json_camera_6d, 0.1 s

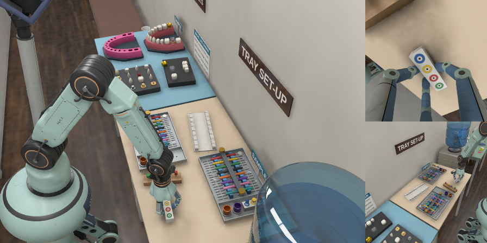R -66 315 1351, 3 74 67, 64 50 -58, 30, tips 0 -21 146, 25 14 147, -17 9 146. Base. Camera 1168, -2 -74 -67
{"arm": {"position": [-0.066, 0.315, 1.351], "rotation": [0.766, -0.446, 0.464, 0.642, 0.501, -0.580], "gripper": 0.030, "thumb": [0.000, -0.021, 0.146], "index": [0.025, 0.014, 0.147], "middle": [-0.017, 0.009, 0.146]}, "base": [0.000, 0.000, 0.000]}

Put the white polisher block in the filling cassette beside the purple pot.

{"arm": {"position": [-0.066, 0.290, 1.338], "rotation": [0.737, -0.467, 0.488, 0.675, 0.481, -0.559], "gripper": 0.016, "thumb": [0.000, -0.012, 0.142], "index": [0.013, 0.002, 0.141], "middle": [-0.010, 0.008, 0.144]}, "base": [0.000, 0.000, 0.000]}
